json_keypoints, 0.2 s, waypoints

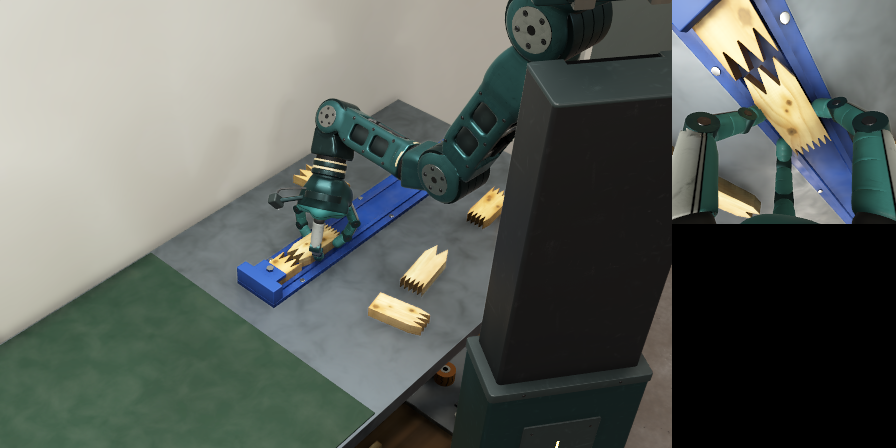R 360 241 26, 3 2 -100, 90 -43 2, 48, tips 0 -30 150, 36 21 153, -23 13 150. Base. Camera -943 503 1193, 75 -16 -64, -19 -98 3
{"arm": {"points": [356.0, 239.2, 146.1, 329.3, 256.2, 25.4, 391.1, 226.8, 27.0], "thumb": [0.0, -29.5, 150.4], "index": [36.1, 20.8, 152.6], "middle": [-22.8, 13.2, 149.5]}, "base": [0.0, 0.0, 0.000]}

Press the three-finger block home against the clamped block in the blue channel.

{"arm": {"points": [351.5, 243.6, 144.1, 331.1, 257.8, 23.7, 379.1, 235.3, 24.6], "thumb": [0.0, -22.5, 148.1], "index": [14.6, 8.3, 145.6], "middle": [-15.7, 9.1, 146.5]}, "base": [0.1, 0.0, 0.000]}
